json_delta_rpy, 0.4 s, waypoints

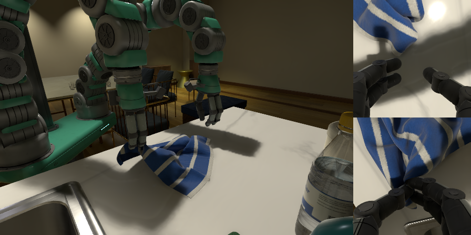R 515 -301 994, 1 0 -100, 59 -81 1, 0, tips 0 -7 145, 12 3 146, -12 4 146. L 681 -95 984, 0 0 -100, -62 79 0, 29, tips 0 24 145, 12 -22 147, -12 -22 147. Camera 693 -691 1211, -17 92 -35, 98 18 -2

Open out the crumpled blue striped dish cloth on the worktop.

{"right": {"position": {"x": -63.6, "y": 3.9, "z": -3.1}, "rotation": {"roll": 0.2, "pitch": 0.3, "yaw": -8.5}, "thumb": {"thumb_x": 0.0, "thumb_y": 24.1, "thumb_z": -14.5}, "index": {"index_x": 0.0, "index_y": -18.3, "index_z": -10.4}, "middle": {"middle_x": 0.0, "middle_y": -18.4, "middle_z": -10.0}}, "left": {"position": {"x": -6.3, "y": -33.9, "z": -1.6}, "rotation": {"roll": -0.1, "pitch": -0.1, "yaw": -11.0}, "thumb": {"thumb_x": 0.0, "thumb_y": 0.6, "thumb_z": 0.1}, "index": {"index_x": 0.0, "index_y": 0.1, "index_z": 0.1}, "middle": {"middle_x": 0.0, "middle_y": 0.1, "middle_z": 0.1}}}
